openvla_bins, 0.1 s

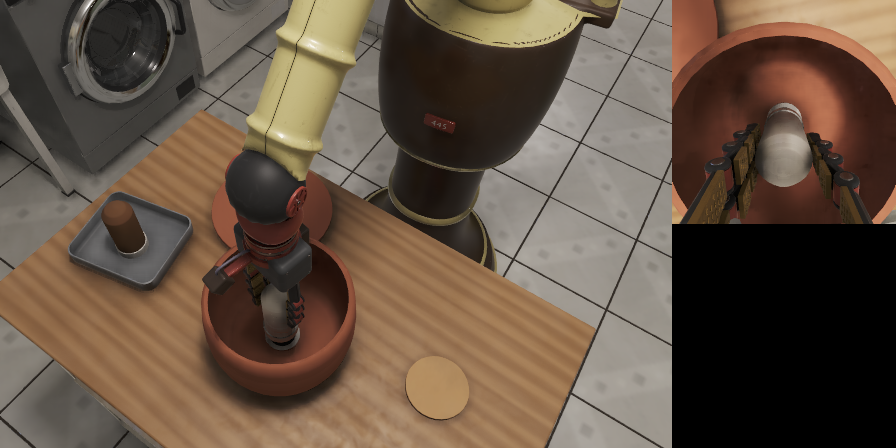R -82 114 807, -3 56 83, 70 61 -38, 48. Camera 864, 4 -56 -83

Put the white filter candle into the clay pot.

128 129 130 128 128 128 75
